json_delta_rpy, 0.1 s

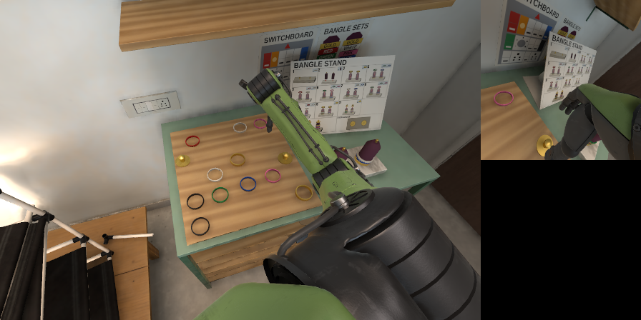R 471 -477 188, 0 -1 -100, 4 -100 1, 74, tips 14 2 125, 21 92 126, 4 91 126, -12 92 122. Base. Head -37 53. Camera 110 -44 707, 48 -36 -80, -60 -80 0

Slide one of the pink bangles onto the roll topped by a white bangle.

{"arm": {"position": {"x": -5.4, "y": 5.8, "z": -9.8}, "rotation": {"roll": -0.3, "pitch": 0.2, "yaw": 1.5}}}
